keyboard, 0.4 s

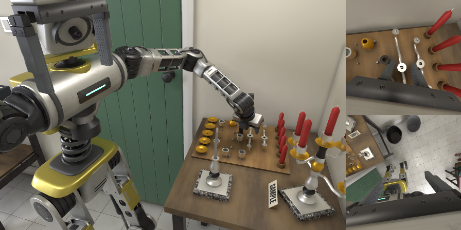R -143 116 349, 0 100 0, -46 0 -89, 110. L 322 596 899, 36 84 41, 76 0 -66, 43. Base. Camera 648, -2 50 87, 100 3 0

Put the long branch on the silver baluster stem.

L> f21 s1
